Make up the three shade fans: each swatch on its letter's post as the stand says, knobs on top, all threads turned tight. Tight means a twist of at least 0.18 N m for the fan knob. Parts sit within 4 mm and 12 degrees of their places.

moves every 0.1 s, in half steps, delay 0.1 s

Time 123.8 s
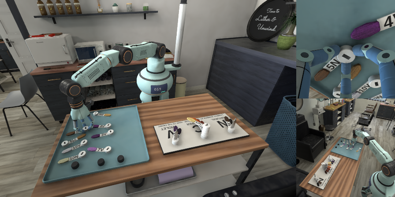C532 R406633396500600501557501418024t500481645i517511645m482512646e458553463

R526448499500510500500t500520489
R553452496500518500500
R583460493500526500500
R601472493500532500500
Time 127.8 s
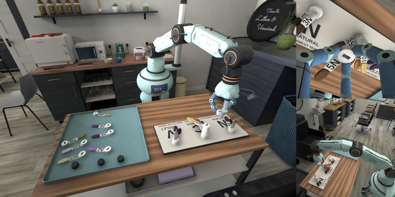C532 R579599379500600500403500478024t500481646i517511645m482511646e547527459

B502528500
B502531500
B502531500
B501529500
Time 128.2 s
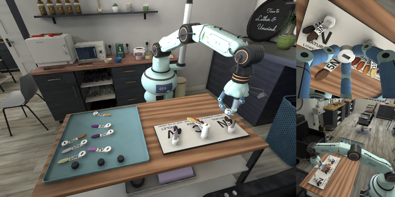C532 R591599381500600500403500477024t500481646i517511645m482511646e558527461

B501524500
B501518500
B501510500
hold
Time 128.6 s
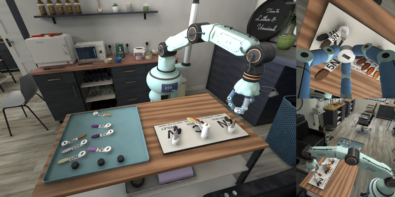C532 R602599383499600500403499477024t500481646i517511645m482511646e569527463

Rm528481479
hold
hold
hold
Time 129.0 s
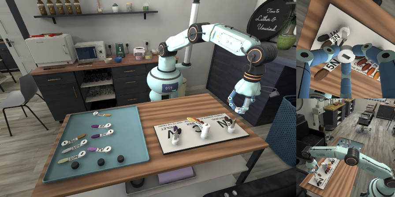C532 R602599383500600500403500477024t500481646i517511645m482511646e570527463

hold
hold
R502518502502490504500
R504534504503482508500
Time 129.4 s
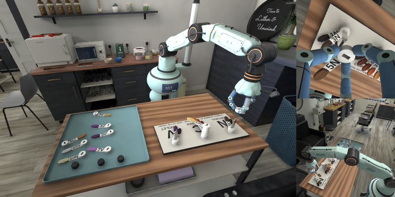C532 R603599383500600500403500477024t500481646i517511645m482511646e570527463

R504540504503486506500
R500536502
R498530500
R500524500
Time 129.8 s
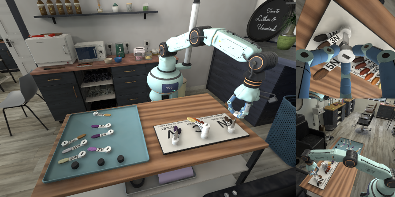C532 R603607384495600502405496469024t500481646i517511645m482511646e572531461

R500516500
R500514500
R500512500
R500514500
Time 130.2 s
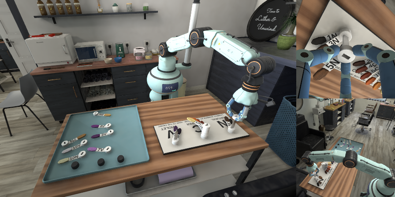C532 R603611384496600502405496469024t500481646i517511645m482511646e572532461

R500514500
R500518500
R500524500t499520490i476482483
R500530500
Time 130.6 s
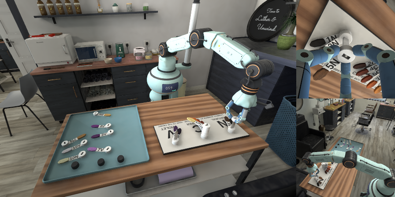C532 R603614384496600502405496469024t500481646i517511645m482511646e572534460

R500532500
R500532500
R500532502
R500530500
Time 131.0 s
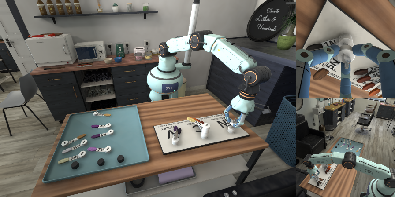C532 R603621384495600502405496469024t500480646i517511645m482511646e572537460

R500524500
R498514500
hold
hold
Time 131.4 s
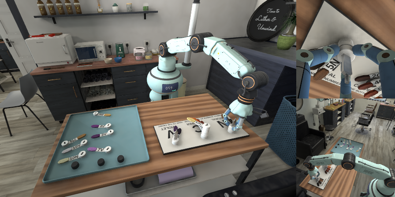C532 R603626383495600502405496469024t500480646i517511645m482511646e573539459

hold
Rt499516493i481487489m522486486
R500498500t500505498i493495497m508495496
Rt500499500i501500500m499500500
R500496500t500497500i503501500m497502500
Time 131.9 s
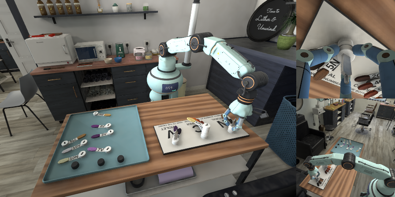C532 R603626383496600502405496469025t500480646i518511646m482511646e573539459

R500480502t500496500i503502500m496502500
R500458502
R496434500500502500500m498501500
R484420498500506500500t500498500i501501500m499501500
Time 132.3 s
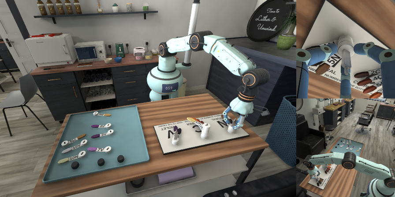C532 R603621384496600502405496469033t500476646i521512646m478512646e572536460

R452428499500508500500i502501500m499501500
R420446499500508500500
R401472499500508500500t500499500
R394490499500508500500
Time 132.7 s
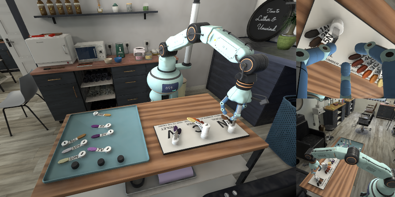C532 R593607384496600502404496474037t500474646i522513646m477513646e566525462

R392498498500508500500
R390498498500508500500
R389498500500508500500
R389500500498508500500
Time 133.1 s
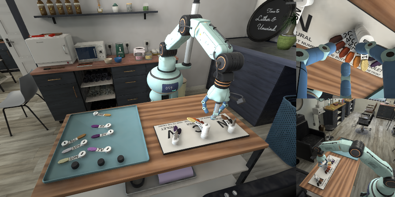C532 R569605383497600502402497480038t500473646i523514646m477513646e554516464

R392500498498508500500
R394500499500508500500
R392498498500508500500
R390500498500508500500
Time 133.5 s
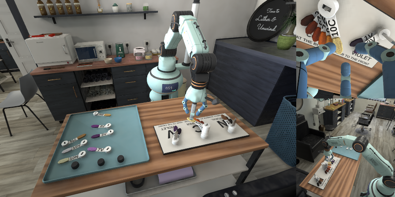C532 R546605384498600501401498486038t500473646i523514646m477513646e543512465

R392504498500508500500
R392508498500508500500
R392514498500508500500
R394520499500508500500
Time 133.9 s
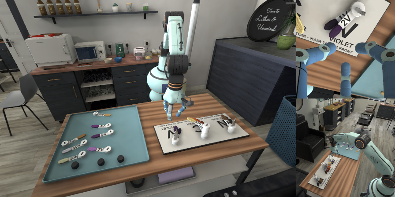C532 R521606384498600501400498492038t500473646i523514646m477513646e531513464

R394528499500508502500
R396532499498508502500
R398536499498508500500
R396536499500508500500
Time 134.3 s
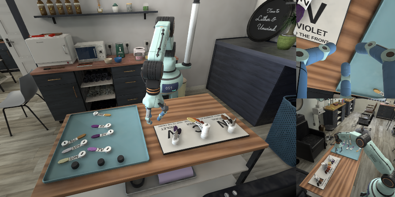C532 R498611384498600501400498498038t500473646i523514646m477513646e520519462

R396536499500508500500
R396536499498508500500
R400536499498508500500
R408534498500508500500
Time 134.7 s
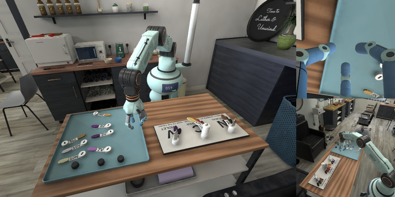C532 R476619384499600501400499504038t500473646i523514646m477513646e508530460

R426528498500506500500
R448520498
R474508499498502502500
hold
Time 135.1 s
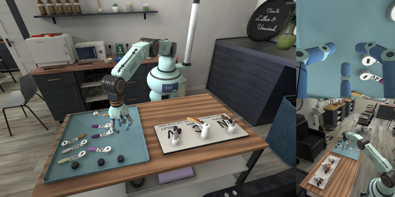C532 R459625384500600501400500508038t500473646i523514646m477513646e498544459

R500500500
hold
hold
hold
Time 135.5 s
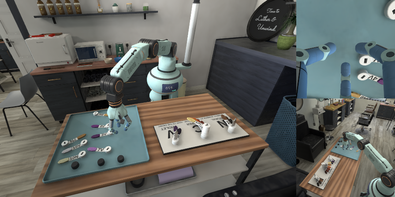C532 R458626384499600500400499509038t500473646i523514646m477513646e498544459

B500499500
B500496500
B500492500
B499487500
B499483500
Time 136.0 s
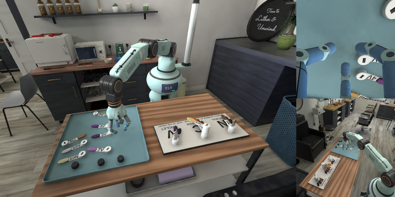C532 R457625383499600500400499509038t500473646i523514646m477513646e496544459

B499479500
B499476500
B499473500
R500500500 B499470500
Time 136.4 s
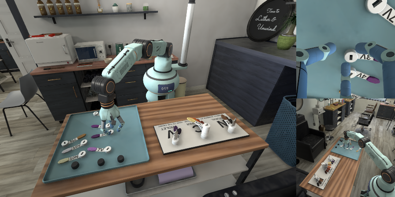C532 R448625382499600500400499509038t500473646i523514646m477513646e487544458

B499467500
B499465500
B498464500
B498463500
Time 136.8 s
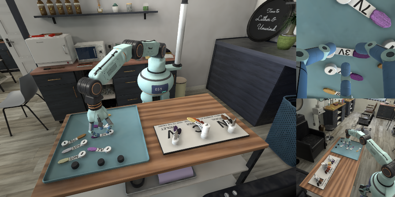C532 R434625380499600500400499509038t500473646i523514646m477513646e474544455

B498462500
B499463500
B499463500
B499464501
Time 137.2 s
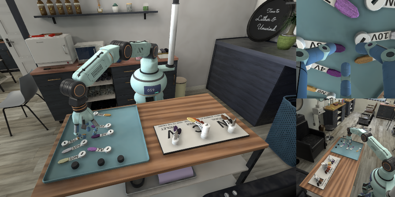C532 R418625377499600500400499509038t500473646i523514646m477513646e458544452

B498466501
B498467500
B499470500
B499472500
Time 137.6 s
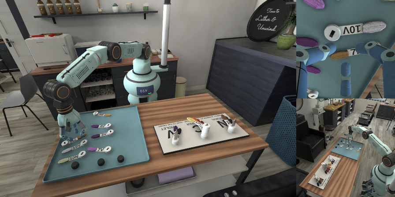C532 R403625374499600500400499509038t500473646i523514646m477513646e443544450

B499476500
B499480500
B499484500
B500487500
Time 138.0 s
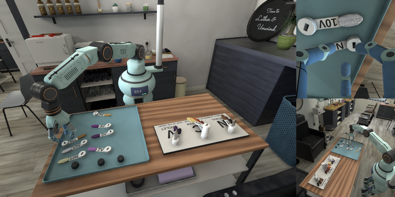C532 R392626372500600500400500509038t500473646i523514646m477513646e432544448

B500491500
hold
hold
hold
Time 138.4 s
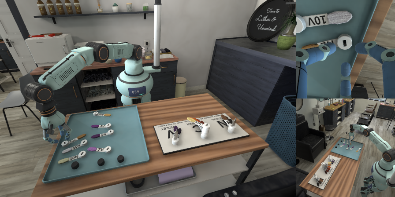C532 R388626371500600500400500509038t500473646i523514646m477513646e428544447

hold
hold
hold
hold
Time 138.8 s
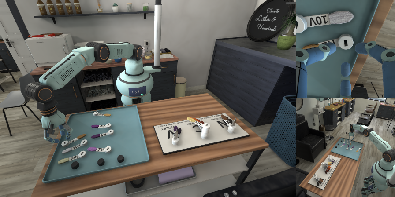C532 R389625372499600500400499509038t500473646i523514646m477513646e428544447

R503520494
R505538490
R503538492
R500528496
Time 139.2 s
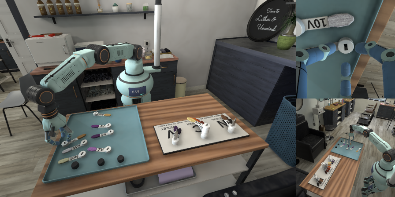C532 R389629371499600500400499509038t500473646i523514646m477513646e428548446

R500518500
R500512500
R500506500
hold
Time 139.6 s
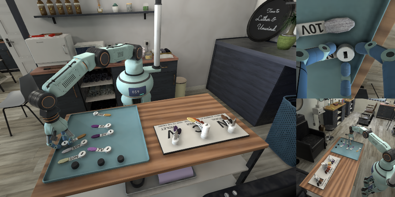C532 R389634370499600500400499509038t500473646i523514646m477513646e428551446

hold
Rt500505500i497498500m504498500
hold
Rt500505500m504498500
